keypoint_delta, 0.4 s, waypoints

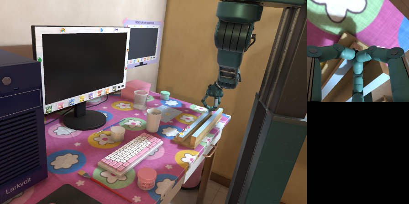R 406 512 1290, 0 100 0, 89 0 -46, 4, tips 0 -15 136, 5 3 135, -10 6 135. Base. Camera 548, 4 36 93, 99 -11 0

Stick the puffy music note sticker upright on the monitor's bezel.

R501500499484501509516501493t500495500i512507501m493504501 B500500500
